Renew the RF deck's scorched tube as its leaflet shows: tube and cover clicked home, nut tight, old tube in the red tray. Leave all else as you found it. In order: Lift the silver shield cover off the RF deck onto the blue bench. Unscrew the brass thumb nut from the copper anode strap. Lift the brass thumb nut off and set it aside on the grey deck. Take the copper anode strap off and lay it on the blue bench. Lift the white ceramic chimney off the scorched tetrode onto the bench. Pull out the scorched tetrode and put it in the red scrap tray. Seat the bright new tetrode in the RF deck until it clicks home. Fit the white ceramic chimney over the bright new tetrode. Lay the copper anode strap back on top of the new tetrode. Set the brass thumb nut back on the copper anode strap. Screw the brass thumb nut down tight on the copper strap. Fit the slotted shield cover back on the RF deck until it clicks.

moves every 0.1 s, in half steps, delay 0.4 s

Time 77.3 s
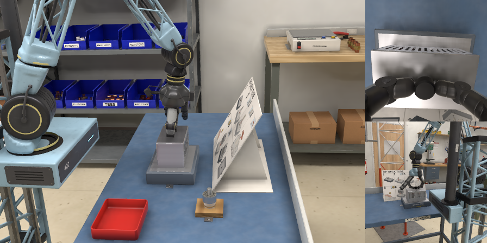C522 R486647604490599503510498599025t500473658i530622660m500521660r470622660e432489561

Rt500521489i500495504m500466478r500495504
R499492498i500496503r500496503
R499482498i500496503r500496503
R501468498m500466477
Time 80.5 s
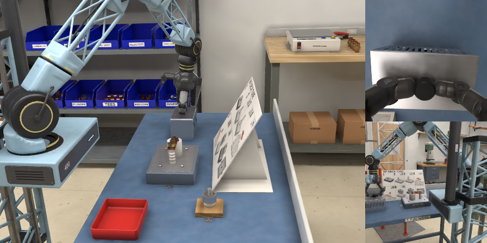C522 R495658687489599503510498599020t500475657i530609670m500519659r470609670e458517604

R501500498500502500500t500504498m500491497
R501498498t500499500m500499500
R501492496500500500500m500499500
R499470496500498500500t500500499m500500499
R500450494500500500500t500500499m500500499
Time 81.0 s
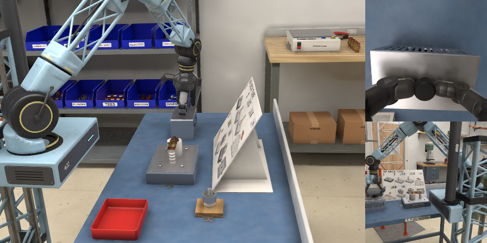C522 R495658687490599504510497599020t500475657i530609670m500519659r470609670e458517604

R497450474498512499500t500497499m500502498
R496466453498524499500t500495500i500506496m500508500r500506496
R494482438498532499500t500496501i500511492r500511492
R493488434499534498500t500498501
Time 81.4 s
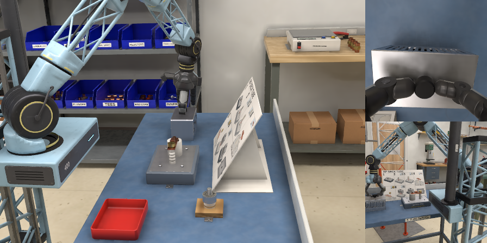C522 R495656686490599504511497599025t500473658i530609670m500521661r470609670e457516603

R493490434499536498500t500500501i500509493r500509493
R493490436499536498500i500509493r500509493
R494494432498534499500i500505496r500505496
R491498427498532499500i500505496r500505496
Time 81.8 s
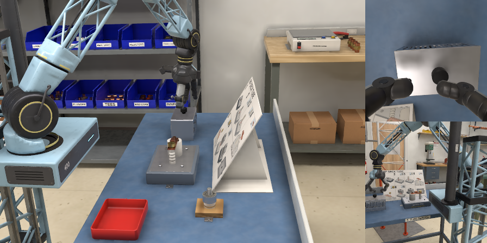C522 R494648678491600504525498597033t500470657i530612667m500526660r470612667e451508597

R492498429498532499500
R493498434496534499500
R493500434496536501500i500502498r500502498
R494502430496536501500
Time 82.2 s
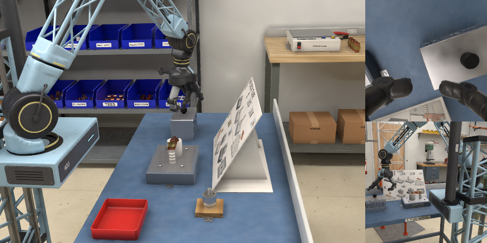C522 R493646664494600506550498587035t500469658i530622660m500528660r470622660e444501590

R493500428496536501500
R491500427496536499500i500503497r500503497
R492500429498536499500
R492500429498536499500
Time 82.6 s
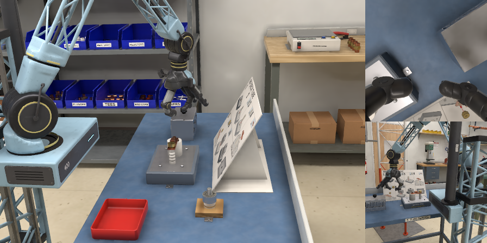C522 R491646649496600506570499571035t500470658i530623659m500528660r470623659e438496584

R493502428496536501500
R492500429496536501500
R494500430496536499500
R493500428496536499500
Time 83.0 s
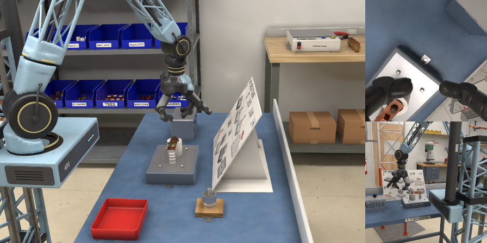C522 R490646634498600505587500550035t500470658i530622659m500528660r470622659e432492579

R492500429496536501500
R492500429496536501500
R492502429496536499500
R492502431496536499500
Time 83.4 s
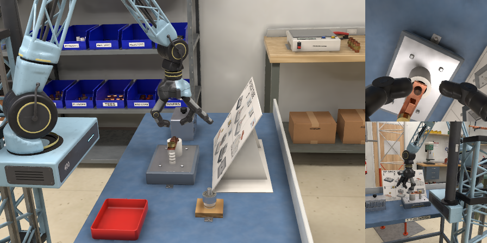C522 R488647619499600503597500524035t500470658i530622659m500528660r470622659e427489574

R495500441498530499500
R496500455498522499500
R499500475498512499500
hold
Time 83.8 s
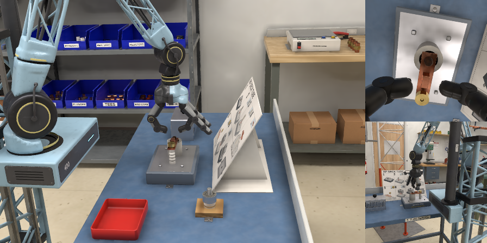C522 R486647603500600502600500497035t500470658i530622659m500528660r470622659e423487570

hold
hold
R500512500t500502500i500503498m500498500r500503498
R500524500t500505500m500495500
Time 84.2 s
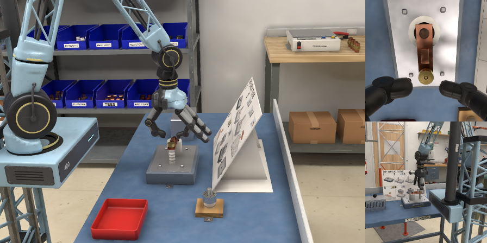C522 R486647594500600501598500480035t500470658i530622659m500528660r470622659e420486567

R499526502
R498518499t500504500m500495500
R500510500t500503500m500495500
Rt500503500m500495500
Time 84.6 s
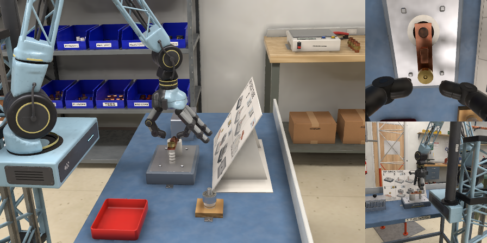C522 R486648593500600500598500480035t500470658i530623659m500528660r470623659e421486568

R500502500t500503500m500495500
Rt500504500m500495500
Rt500504500m500499500
Rt500504500m500500499
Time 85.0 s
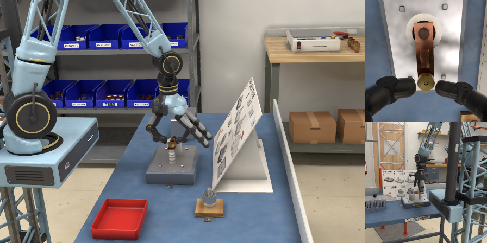C522 R486652594500600500598500480024t500474658i530624657m500522660r470624657e425487569

Rt500504497i500499501m500492496r500499501
R500500500500496500500t500511493i500494505m500478488r500494505
R500500500500488500500t500519487i500493506m500467478r500493506
R500500500500474500500t500521486i500492506m500465475r500492506
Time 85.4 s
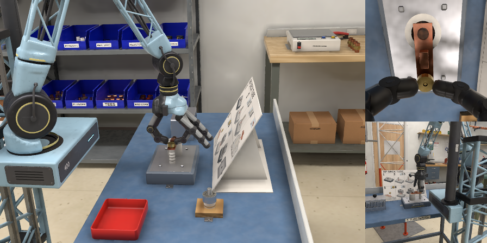C522 R486652594500600500598500480018t500478659i530625657m500519661r470625657e425487569

R500500500500460500500t500522486i500492506m500464475r500492506
R500500500500438500500t500522485i500492506r500492506
R500500500500418500500i500492505r500492505
R500502500500410500500i500492505r500492505
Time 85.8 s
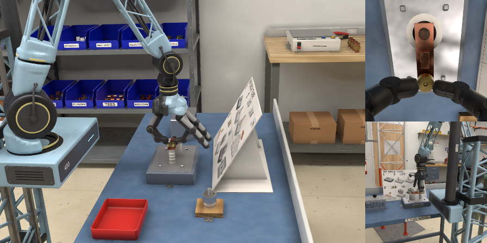C522 R486652594500600500599500484017t500478659i530620660m500519660r470620660e425487569

R498502499500408500500i500492505r500492505
R498502499500408500500i500492505r500492505
R500502500500408500500i500492505r500492505
R500502500500408500500i500492504r500492504
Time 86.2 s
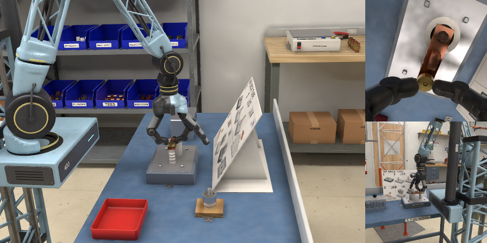C522 R486652594500600500596500527017t500478659i530611667m500519661r470611667e426487567

R500502500502408501500e506502485
R500502500501408502500
R500502500500408500500i500497501r500497501
R500502500500408500500
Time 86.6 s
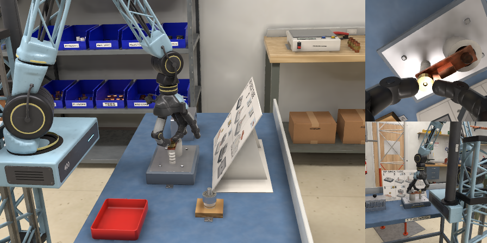C522 R486652594500600500557500582017t500478659i530602673m500518661r470602673e428487563

R500502500500408500500
R500502500500406500500
R500502500500406500500
R500502500499404502500
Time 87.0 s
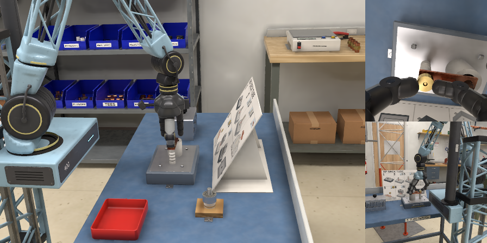C522 R485652594500600500491500600017t500478659i530596676m500518661r470596676e429488559

R500502500501404502500
R500502500502404501500
R500502500502404501500
R500502500500404500500
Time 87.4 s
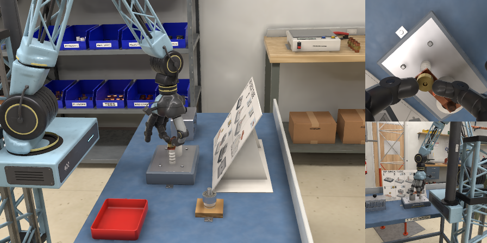C522 R485652594500600500429501571017t500478659i530594676m500518661r470594676e431488555

R500502500500402500500
R500502500500406500500
R500502500499438502500t500522485m500466475
R500502500499476502500
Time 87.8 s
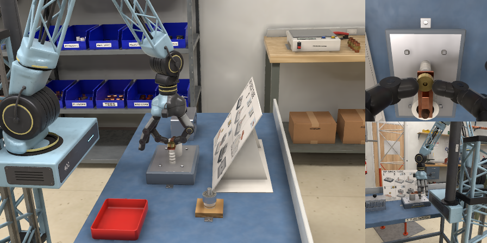C522 R485652594500600500400500506017t500478659i530594676m500518661r470594676e434489549

hold
hold
R499502502500506500500t500518489m500471481
R499500502500508500500t500507496m500488494
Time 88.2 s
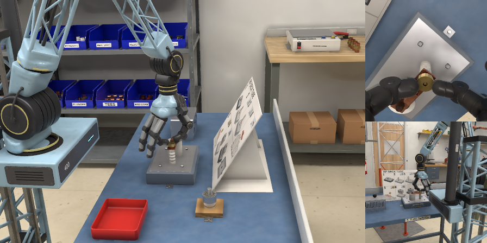C522 R485652593500600500415500447017t500478659i530594676m500518661r470594676e437491542

R499498502500510500500t500499500m500499500
R499498502500518500500m500501500
R499498502500548500500t500499500
R501498502500582500500t500498500m500502500
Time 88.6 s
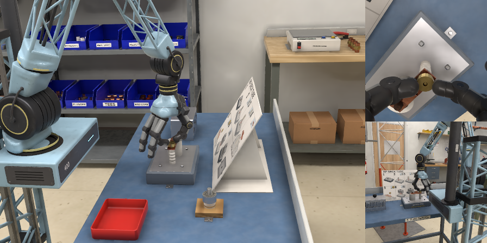C522 R485652593500600500416500446017t500478659i530594676m500518661r470594676e437491542

R499498502500598500500t500497500i500511494m500504500r500511494
R500500500500600500500t500498499i500520489m500503499r500520489
R500500500500596500500t500499499i500520489r500520489
R502500501500594500500t500500499i500515490r500515490
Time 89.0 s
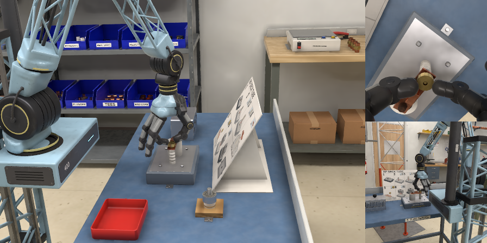C522 R485652594500600500408500462018t500477659i530594676m500519661r470594676e436490544

R500500500498594499500i500512491r500512491
R500500500498594499500t500501500i500509493r500509493
R500500500500594500500i500507495r500507495
R500498500500594500500
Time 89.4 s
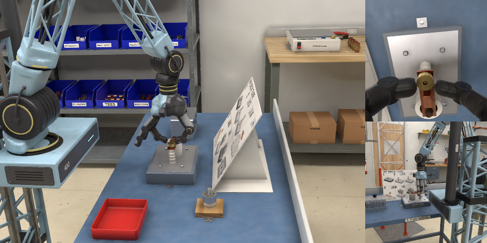C522 R485652594500600500406500533023t500475658i530611667m500522661r470611667e433489550

R500498500500594500500
R500500500500594500500i500501499r500501499
R500500500500592500500
R500500500500592500500
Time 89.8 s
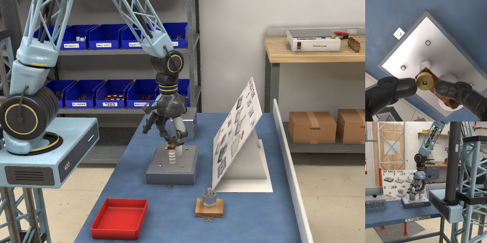C522 R485652594500600500450500586023t500476658i530624658m500522660r470624658e430488556

R500500500500594500500i500502498r500502498
R501500498498594499500
R501500498498594499500
R500500500500594500500
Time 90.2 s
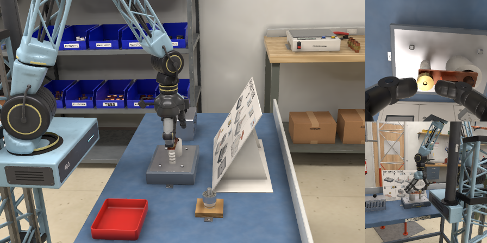C522 R486652594500600500517500598022t500476658i530623658m500522660r470623658e428488560

R500500500500592500500e489500524
R500500500500592500500
R499500502500594500500r500503497
R501500498500594500500
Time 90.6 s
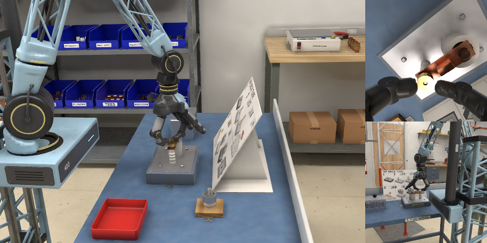C522 R486652594500600500577500564023t500476658i530623659m500522660r470623659e427487564

R501500498500594500500
R498500499498594499500
R498500499498592499500
R500500500500592500500
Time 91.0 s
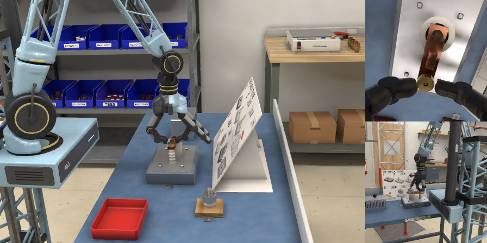C522 R486652594500600500600500499023t500476658i530623659m500522660r470623659e425487568

R500500500500594500500
R500500500498594499500
R498500499498594499500
R498500499500594500500
